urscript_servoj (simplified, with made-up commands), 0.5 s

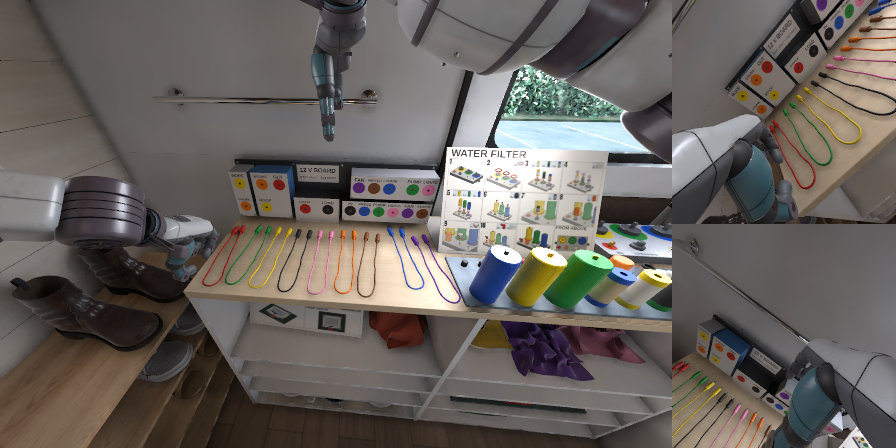R joints 142 28 -75 100 72 -98 68, 760 11 355, 0 0 -100, 100 0 0, 71, tips 22 -7 153, 21 115 154, 9 54 93. L joints 2 120 22 132 54 -51 67, 644 328 66, 4 22 -97, -99 16 -1, 17, tips 24 -32 134, 25 -84 135, 9 -54 92. Torso joints 288. Base. Head 0 35. Camera 264 0 454, 81 0 -58, 0 -100 0
right: servoj([2.4713, 0.4880, -1.3102, 1.7439, 1.2627, -1.7021, 1.1930])
right: rq_move(102)
right: set_thumb([0.022, -0.007, 0.153])
right: set_index([0.021, 0.115, 0.154])
right: set_middle([0.009, 0.054, 0.093])
left: servoj([0.0312, 2.0960, 0.3871, 2.3088, 0.9338, -0.8984, 1.1697])
left: rq_move(219)
left: set_thumb([0.024, -0.032, 0.134])
left: set_index([0.025, -0.084, 0.135])
left: set_middle([0.009, -0.054, 0.092])
set_torso([0.288])
set_base([0.000, 0.000, 0.0000])
set_head([-0.0017, 0.6194])

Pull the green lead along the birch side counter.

right: servoj([2.4598, 0.4644, -1.3258, 1.7657, 1.2417, -1.7198, 1.2486])
right: rq_move(163)
right: set_thumb([0.022, 0.012, 0.152])
right: set_index([0.023, 0.094, 0.138])
right: set_middle([0.008, 0.055, 0.093])
left: servoj([0.1544, 2.1236, 0.3201, 2.2527, 1.0609, -0.6945, 0.7441])
left: set_index([0.026, -0.084, 0.135])
left: set_middle([0.009, -0.054, 0.093])
set_base([0.000, 0.000, 0.0003])
